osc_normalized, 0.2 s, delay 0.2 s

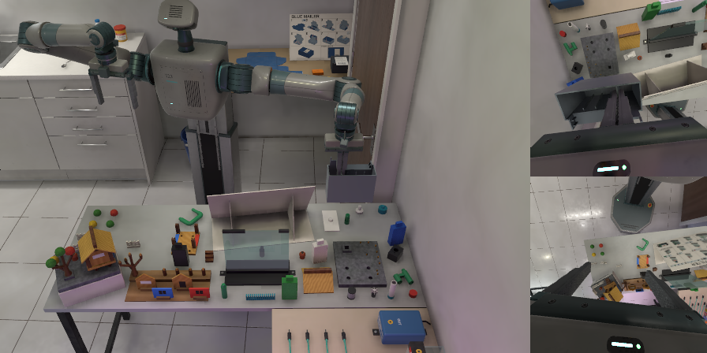R 425 -121 584, 0 0 -100, 0 100 0, 128. L 382 705 371, 0 0 -100, 25 -97 0, 2. Base. Camera 1778 825 1491, -74 -22 -63, -26 96 -2

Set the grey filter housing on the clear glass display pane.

[0.000, 0.000, 0.000, 0.000, 0.000, 0.000, -1.00, 0.210, -0.217, -0.001, 0.000, 0.000, 0.000, 1.00, 0.000, 0.000, 0.000]
